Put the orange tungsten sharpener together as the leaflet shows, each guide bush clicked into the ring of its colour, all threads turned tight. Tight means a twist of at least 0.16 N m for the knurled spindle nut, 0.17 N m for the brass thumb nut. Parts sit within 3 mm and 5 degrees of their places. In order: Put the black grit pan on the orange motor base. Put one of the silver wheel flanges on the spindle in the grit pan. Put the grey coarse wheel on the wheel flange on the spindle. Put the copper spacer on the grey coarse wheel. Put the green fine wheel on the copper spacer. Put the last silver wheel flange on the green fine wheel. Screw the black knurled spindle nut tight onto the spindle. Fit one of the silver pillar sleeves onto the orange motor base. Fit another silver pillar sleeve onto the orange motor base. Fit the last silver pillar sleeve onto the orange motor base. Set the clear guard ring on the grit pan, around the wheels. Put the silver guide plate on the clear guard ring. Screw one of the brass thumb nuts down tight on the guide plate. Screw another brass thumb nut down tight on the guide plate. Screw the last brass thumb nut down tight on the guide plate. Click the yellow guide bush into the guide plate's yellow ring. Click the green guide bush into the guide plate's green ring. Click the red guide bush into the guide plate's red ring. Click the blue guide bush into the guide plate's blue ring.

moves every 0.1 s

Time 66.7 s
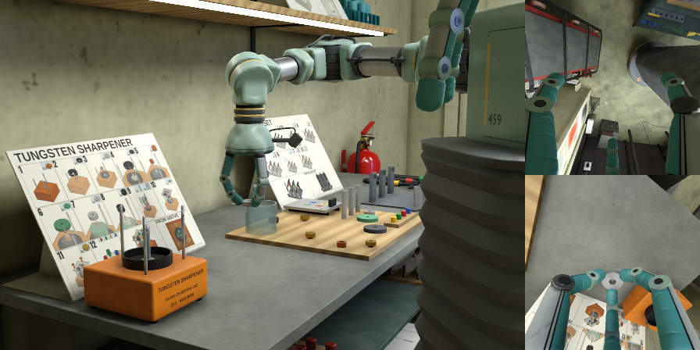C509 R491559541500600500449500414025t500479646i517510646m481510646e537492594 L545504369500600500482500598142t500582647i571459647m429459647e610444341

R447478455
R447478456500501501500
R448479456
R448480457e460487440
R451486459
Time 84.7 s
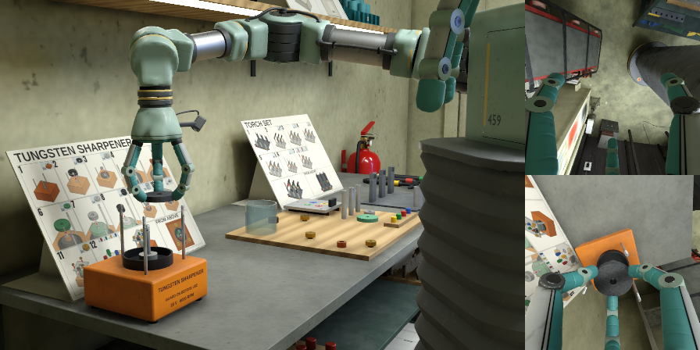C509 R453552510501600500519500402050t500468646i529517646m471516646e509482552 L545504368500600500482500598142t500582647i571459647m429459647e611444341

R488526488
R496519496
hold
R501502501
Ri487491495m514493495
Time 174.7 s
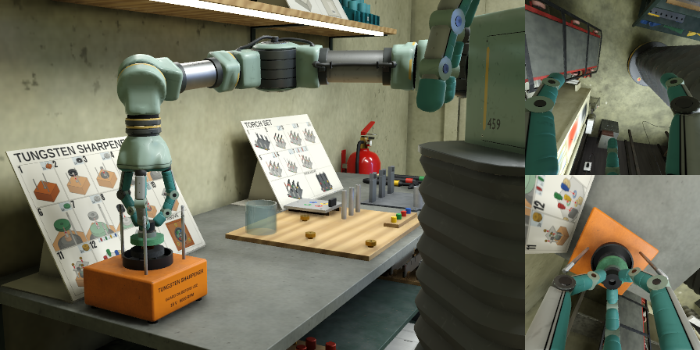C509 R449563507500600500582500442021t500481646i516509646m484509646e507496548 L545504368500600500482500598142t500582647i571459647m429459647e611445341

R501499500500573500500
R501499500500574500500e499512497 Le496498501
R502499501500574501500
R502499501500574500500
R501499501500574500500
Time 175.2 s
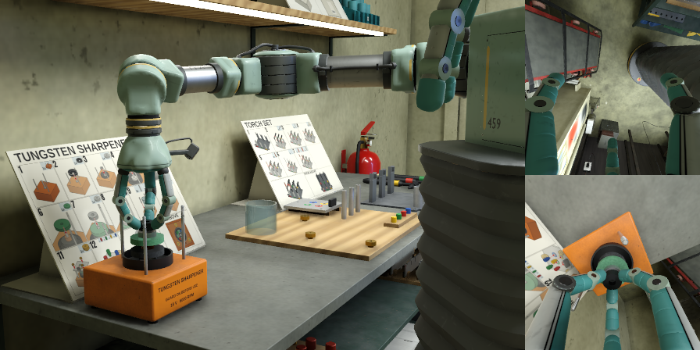C509 R449563507500600500493500400021t500481646i516509646m484509646e507499548 L545504368500600500482500598142t500582647i571459647m429459647e611445342

R501499501500574500500
R501499501500574500500
R502499501500573500500
R501499501500570500500
R502499501500551500500
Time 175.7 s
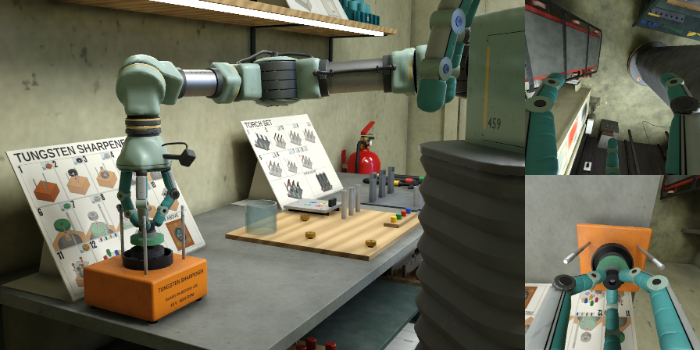C509 R449563507500600500411500454021t500481646i516509646m484509646e507503548 L545504368500600500482500598142t500582647i571459647m429459647e611445341

hold
Ri485494493m516491491
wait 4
Rt500505497i492497496m508495496
Rt500499500i500499500m501500500
Rt500498500i501501500m499501500
Rt500497500i502501500m498501500
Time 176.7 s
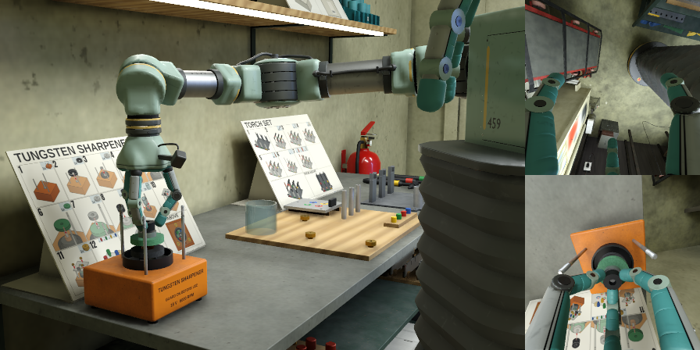C509 R449563507500600500405500468026t500479646i518510646m482511647e507504548 L545504368500600500482500598142t500582647i571459647m429459647e611445341

R501499501t500497500i503502500m497501500
Rt500498500
Rm498501500
Rt500499500i502501500m498501500
R501498501500488501500t500498501
R502498501500466501500m499501500
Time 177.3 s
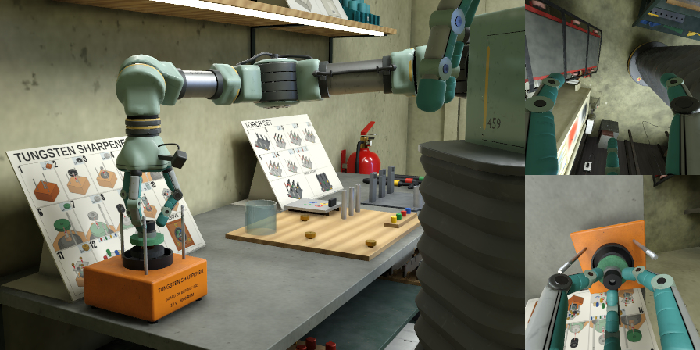C509 R449563507500600500407500463032t500476646i521512646m479512647e507504548 L545504368500600500482500598142t500582647i571459647m429459647e611445341

R502498501500445500500
R502499501500432500500
R501499501500428500500
R501499500500427500500
R501498500500426500500
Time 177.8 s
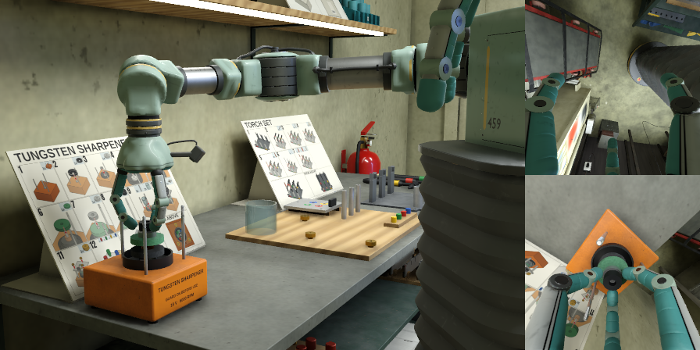C509 R449563507500600500475500403033t500475647i521512646m479512647e507501548 L545504368500600500482500598142t500582647i571459647m429459647e611445341

R501498500500426500500
R501498501500426500500
R502499501500426500500
R501498501500427500500
R502499501500427500500
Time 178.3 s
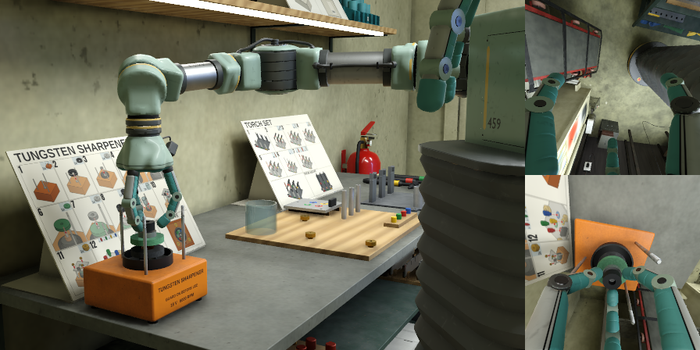C509 R449563507500600500570500429033t500475647i521512646m479512647e507497548 L545504368500600500482500598142t500582647i571459647m429459647e611445341

R501499501500427500500
R501499501500426500500
R501499501500426500500
R502499501500426500500
R502498501500426500500
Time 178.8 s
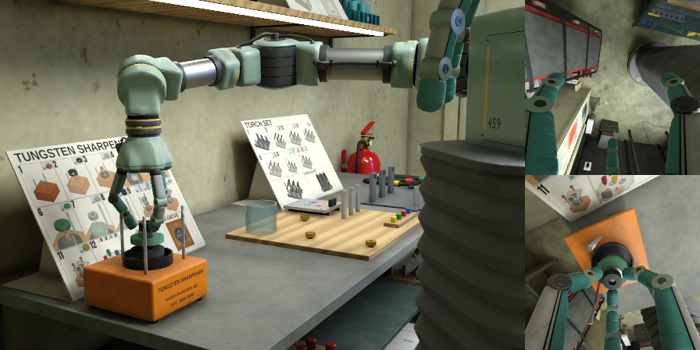C509 R449563507500600500597500524033t500475647i521512646m479512647e507494547 L545504368500600500482500598142t500582647i571459647m429459647e611445341

R502498501500426500500
R501498501500426500500
R501499501500427500500
R501499501500427500500
R501499501500426500500
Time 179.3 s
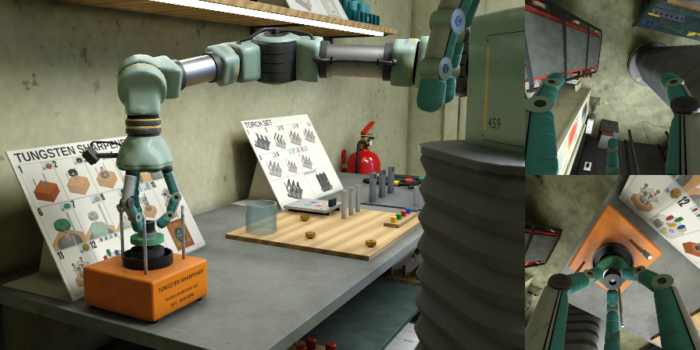C509 R449563507500600500530500595033t500475647i521512646m479512647e507492547 L545504368500600500482500598142t500582647i571459647m429459647e611445341

R502499501500426500500
R502498501500426500500
R502498501500426500500
R501498501500426500500
R501499501500426500500
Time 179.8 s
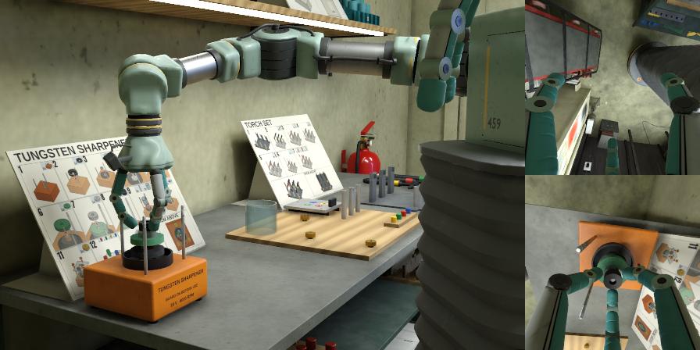C509 R449563507500600500433500574033t500475647i521512646m479512647e507490546 L545504368500600500482500598142t500582647i571459647m429459647e611445341

R501499501500427499500
R501499501500439500500
R502499501500461500500
hold
hold
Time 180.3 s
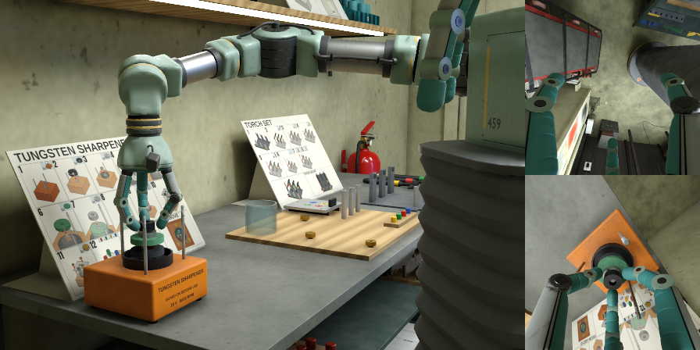C509 R449563507500600500402500518033t500475647i521512646m479512647e507489546 L545504368500600500482500598142t500582647i571459647m429459647e611445341

R501499501500499500500t500505500i496498500m504497500
hold
Rt500506500i496498500m504498500
Rt500505500i496498500m505498500
Rt500501500i496498500m501500500
Rt500503498i498499499m503498498
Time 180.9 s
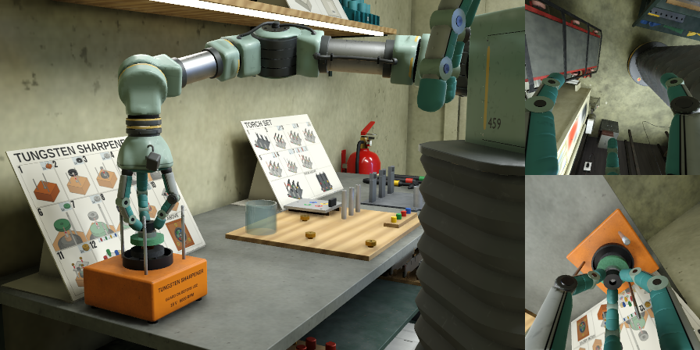C509 R449563507500600500402500518024t500480647i517510647m482510647e507489546 L545504368500600500482500598142t500582647i571459647m429459647e611445341

Rt500508496i492495496m510494495
Rt500511495i489493494m513493493
R501498501500512500500m512493494
R501498501500534500500
R501498501500556500500
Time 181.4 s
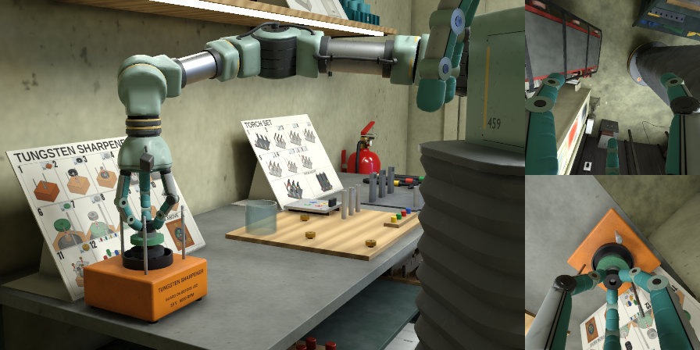C509 R449563507500600500407500536022t500481646i517509646m484509646e507489546 L545504368500600500482500598142t500582647i571459647m429459647e611445341

R501498500500569500500
R501498501500573500500
R501498501500573500500t500511496i488494494m512493494e500508499
R501498501500573501500t500512495i486493493m514492493
R502498501500574501500t500514494i484492492m515491492
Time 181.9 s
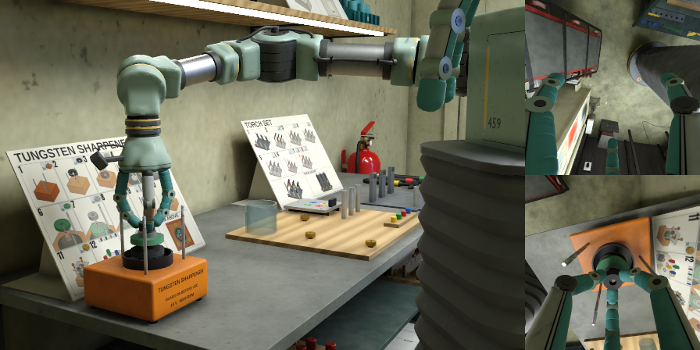C509 R449563507500600500481500598021t500482647i516510646m484509646e507491546 L545504368500600500482500598142t500582647i571459647m429459647e611445341

R501498501500574501500
R502498501500574500500t500513494
R502498501500574500500i485491491
R502498501500574500500
R502498501500574500500
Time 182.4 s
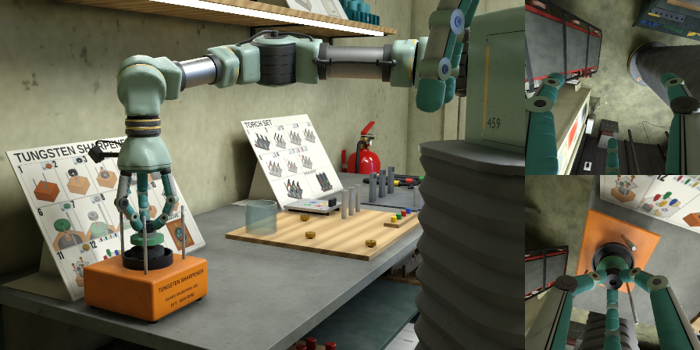C509 R449563507500600500574500567021t500482647i516510646m484509646e507493547 L545504368500600500482500598142t500582647i571459647m429459647e611445341

R502498501500574500500
R502498501500574500500
R502498501500574500500
R502498501500574500500
R502498501500574500500
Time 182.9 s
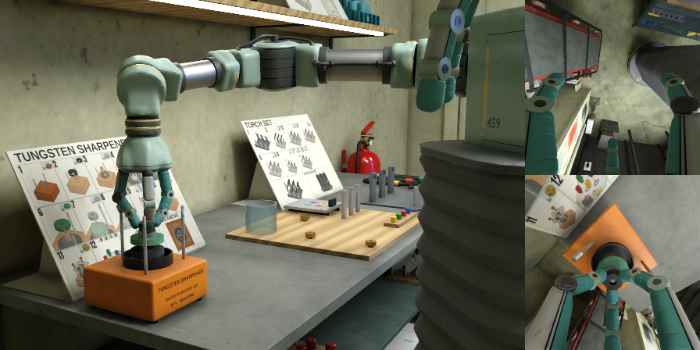C509 R449563507500600500595500470021t500482647i516509646m484509646e507495547 L545504368500600500482500598142t500582647i571459647m429459647e611445341

R502498501500574500500
R503498501500574500500
R503498501500574500500
R502498500500574500500
R502498500500574500500e500514496
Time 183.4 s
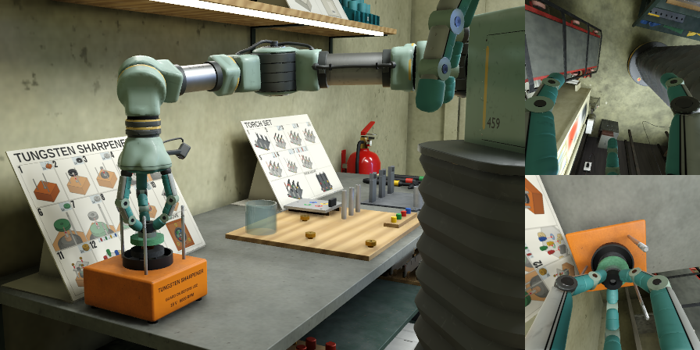C509 R449563507500600500523500403021t500482647i516510646m484509646e507498548 L545504368500600500482500598142t500582647i571459647m429459647e611445341

R502498500500573500500
R502498500500573500500
R502498500500573500500
R502498500500574500500
R502498500500574500500
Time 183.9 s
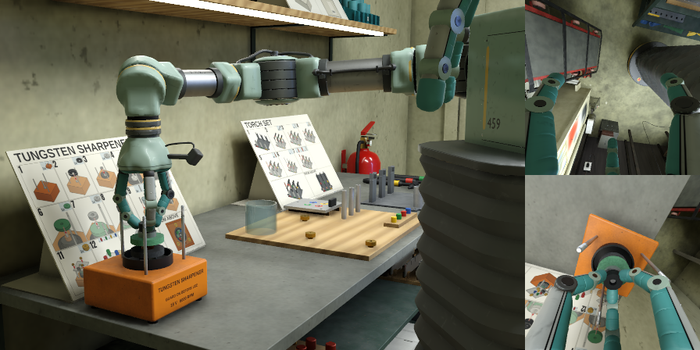C509 R449563507500600500429500430021t500482647i516510646m484509646e507502548 L545504369500600500482500598142t500582647i571459647m429459647e611445341

R502498500500562500500
R501498500500540501500
hold
Rt500511495i487492493m513492494
Rt500512494i485492492m514492492
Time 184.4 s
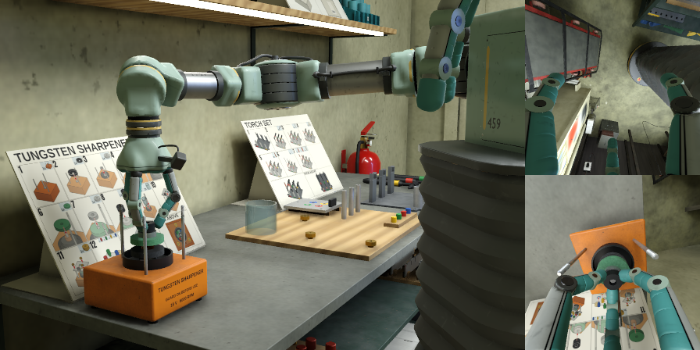C509 R449563507500600500405500468022t500481647i516509646m483509646e508505548 L545504368500600500482500598142t500582647i571459647m429459647e611445341

Rt500511495i487492493m513492493
Rt500507497i492495496m508495496
Rt500502499i497498499m503498499
Rt500499500i501500500m499501500
Rt500498500i502501500m498501500
Rt500498500i503502500m497502500
Rt500497500i503502500m497502500
R502499501t500496499m497502500
hold
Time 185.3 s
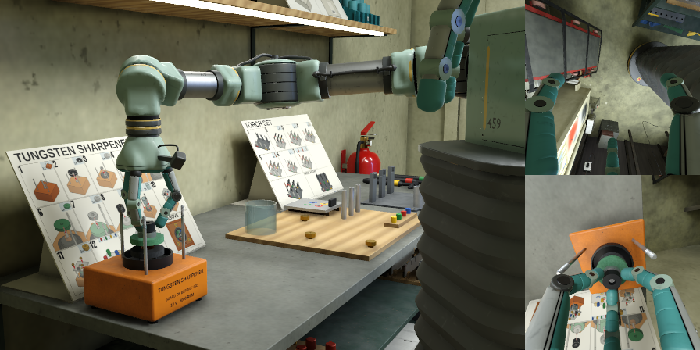C509 R449563507500600500405500468031t500477647i520512646m479511647e507505548 L545504368500600500482500598142t500582647i571459647m429459647e611445341

Rt500498500i501501500
hold
R501499501500496500500
R501499501500478500500
R501499501500456500500
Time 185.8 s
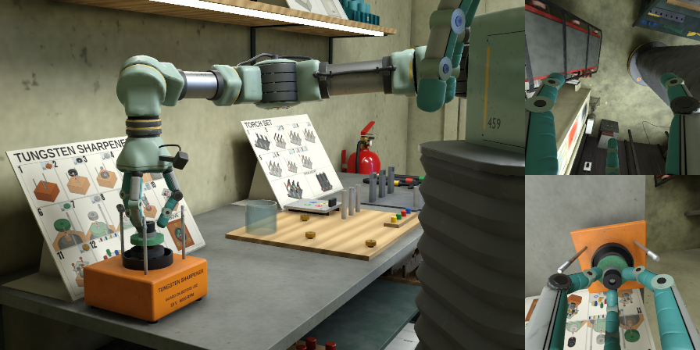C509 R449563507500600500409500458034t500475647i521512646m478512647e507504548 L545504368500600500482500598142t500582647i571459647m429459647e611445341

R502498501500439500500
R502499501500431500500
R502498501500429500500
R501499501500429500500
R501499501500429499500
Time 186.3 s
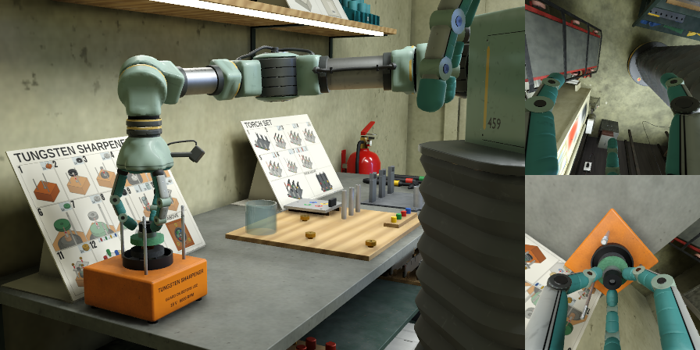C509 R449563507500600500482500402034t500475647i521512646m478512647e507501548 L545504368500600500482500598142t500582647i571459647m429459647e611445341

R501499501500429500500
R501498500500428500500
R502499501500428500500
R502498501500428500500
R502498501500429500500
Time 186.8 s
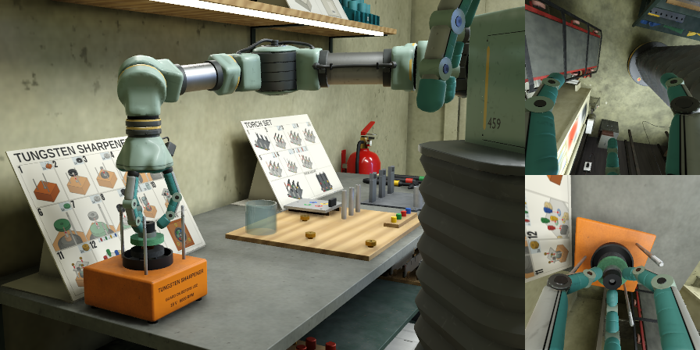C509 R449563507500600500566500425034t500475647i521512646m478512647e507497548 L545504368500600500482500598142t500582647i571459647m429459647e611445341

R502499501500429500500
R501499501500429500500
R501499501500428500500
R501499501500428500500
R501498501500428500500
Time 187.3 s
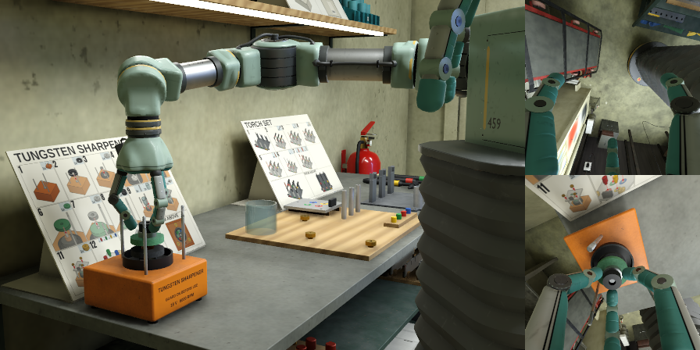C509 R449563507500600500597500525034t500475647i521512646m478512647e507494547 L545504368500600500482500598142t500582647i571459647m429459647e611445341

R501498501500429500500
R502498501500429500500
R502499501500429500500
R502499501500429500500
R501499501499429500500
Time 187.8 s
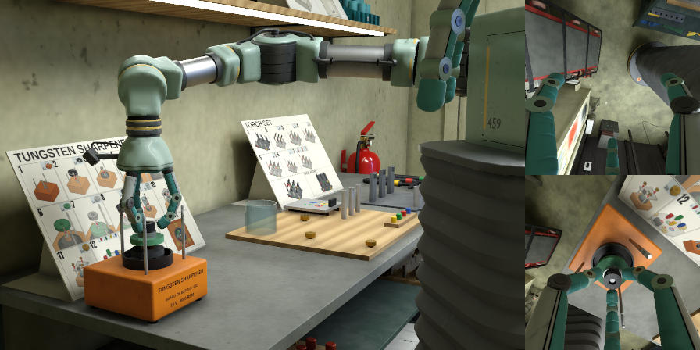C509 R449563507500600500532500595034t500475647i521512646m478512647e507492547 L545504368500600500482500598142t500582647i571459647m429459647e611445341

R501499501500429500500
R501499501500428500500
R501499501500428500500
R502498500500428500500
R502498500500429500500
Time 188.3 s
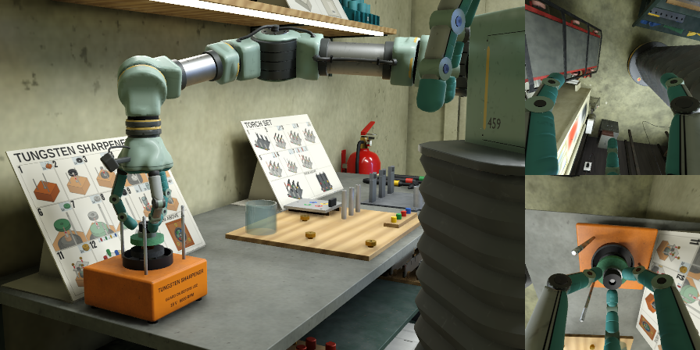C509 R449563507500600500445500584034t500475647i521512646m478512647e507490546 L545504368500600500482500598142t500582647i571459647m429459647e611445341

R502498500500432500500
R501499501500451500500
R501499501500472500500
hold
Rt500505500i497498500m504498500
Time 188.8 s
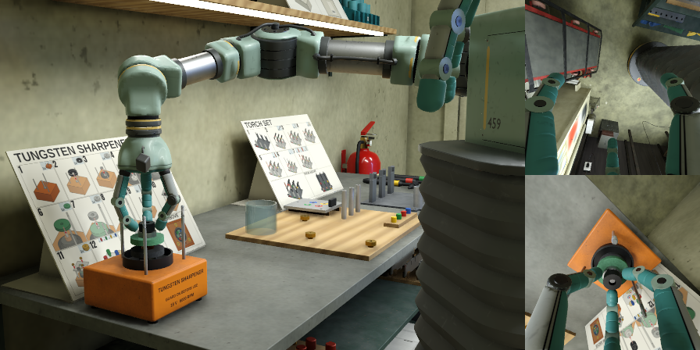C509 R449563507500600500406500534034t500475647i521512646m478512647e507489546 L545504368500600500482500598142t500582647i571459647m429459647e611445341

Ri496498500m505498500
Rt500506500i496498500
Rt500505500i496498500m505498500
Rt500505500i496498500m500500499
Rt500504498i496498498m505497497
Rt500510495i489493494m513492493
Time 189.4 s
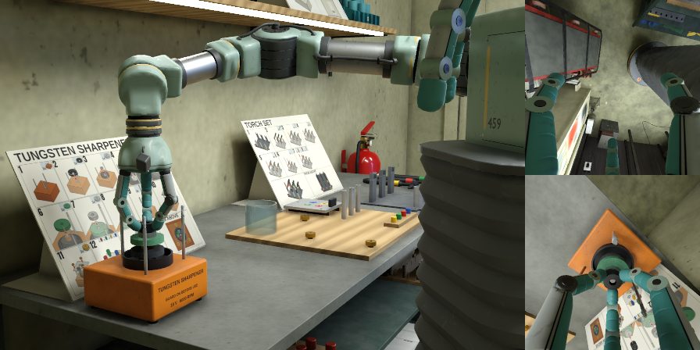C509 R449563507500600500406500535023t500481647i516510647m482511646e507489546 L545504368500600500482500598142t500582647i571459647m429459647e611445341

Rt500512493i485491491m517490491
R501499501500504500500t500512494i486491492
R501498501500521500500
R501498501500541500500m515491493
R502498501500557500500i486493493
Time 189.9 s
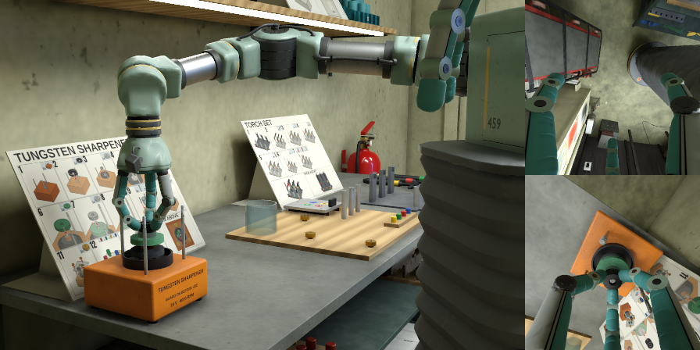C509 R449563507500600500418500557021t500482646i516509646m483510646e507489546 L545504368500600500482500598142t500582647i571459647m429459647e611445342

R502498501500564500500
R501498501500566500500
R501498501500567500500t500512494i485492491m515490491
R501498501500567501500t500514493i482491490m517489490
R502498501500567501500t500516492i481490488m519488488
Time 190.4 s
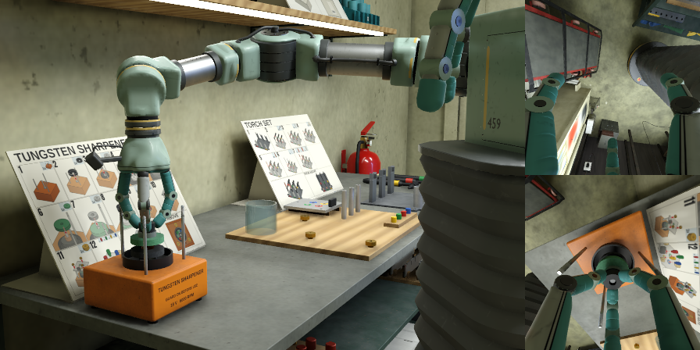C509 R449563507500600500496500600021t500482646i516509646m483510646e507491546 L545504368500600500482500598142t500582647i571459647m429459647e611445342

R502498501500566501500i480489488m520488488
R502498501500566500500
R502498501500566500500t500514493i483491490m517490490e499510498
R502498501500567500500t500511495i485493493m514492493
R502498501500567500500t500512494i484493492m515491492
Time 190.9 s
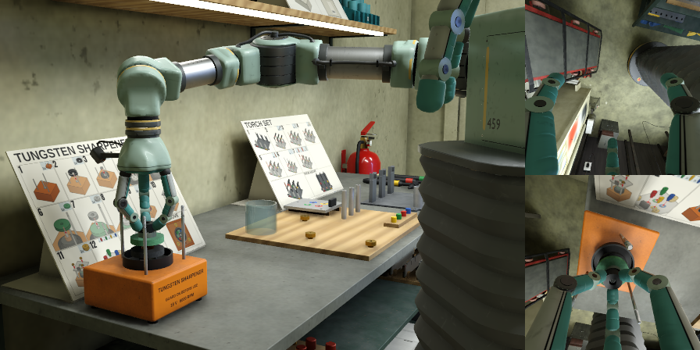C509 R449563507500600500578500563021t500482646i517509646m484510646e507493547 L545504368500600500482500598142t500582647i571459647m429459647e611445341

R502498501500567500500t500514493i482492490m517489490
R502498501500567500500t500516492i480490488m518488489
R502498501500566501500t500512495i485494492m513491493
R502498501500567501500t500513494i482494491m514489492
R502498502500566500500t500515493i478494489m514487491
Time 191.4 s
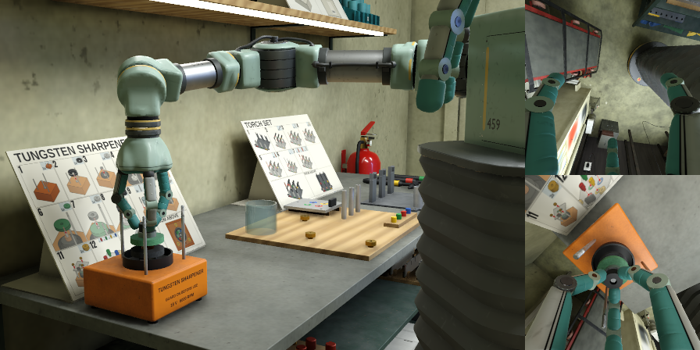C509 R449563507500600500597500475021t500482646i519505646m487512646e507495548 L545504368500600500482500598142t500582647i571459647m429459647e611445342

R502499502500560500500t500517491i475495487m515485489
R502498500500552500500i475499488m514482489
R501498499500546500500i475502489m512478489
R501498499500543500500i474504489m511476489
R500498499500543500500i474505488m510475488
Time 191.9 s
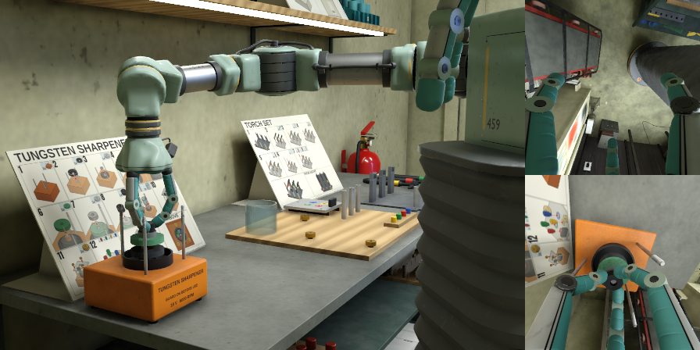C509 R449563508500600500558500419020t500483645i518500645m490517645e507497548 L545504369500600500482500598142t500582647i571459647m429459647e611445342

R500498499500543500500t501515492i473507489m508472488
R500498498500543500500t501515492i473510489m507469488
R497497498500540500500t501515492i476512491
R496497498500529501500
R496497498500517501500t501514493i478514492
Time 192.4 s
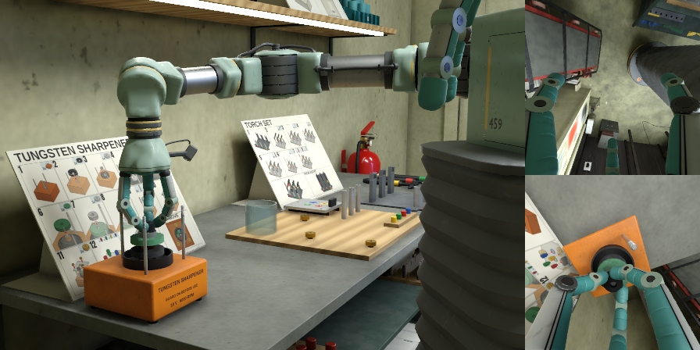C509 R449564508501600500510500400019t500485645i515495643m495521643e507499547 L546504369500600500482500598142t500582647i571459647m429459647e611445342

Rt501514493
Rt502514492
Rt502515493
Rt502515493i476512491
Rt501508497i488503496m502483496
Rt500500499i500499500m500501500
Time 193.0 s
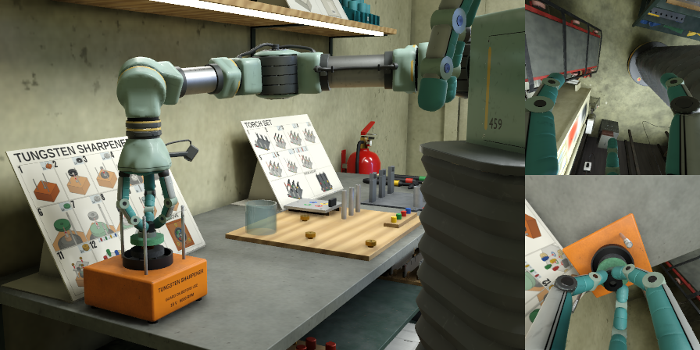C509 R449564508501600501506500400019t500483646i516498643m497520643e507499547 L545504369500600500482500598142t500582647i571459647m429459647e611445342

Rt500499499i501501500m499501500
Rt500498499i501503500m496501500
Rt500497500i501504500m495501501
Rt500495500i501508500m491501501
Rt500494501i502510501m488496502
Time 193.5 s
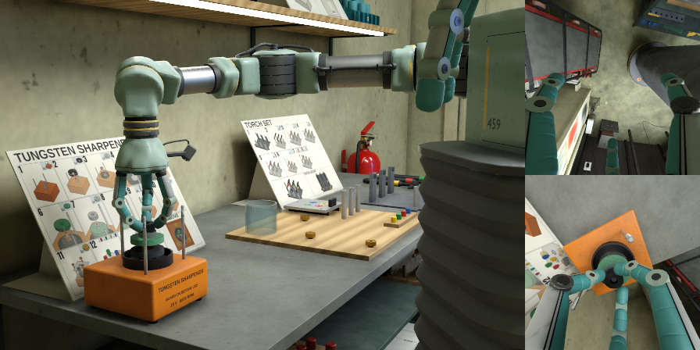C509 R448563507500600500506500400029t500479645i523499644m492522644e507499547 L545504368500600500482500598142t500582647i571459647m429459647e611445342

Rt500497501i500515502m489496502
Rt500498501i500513502m491494502
Ri499511502m494495502
R502492501i499502501
R503479503i499498500
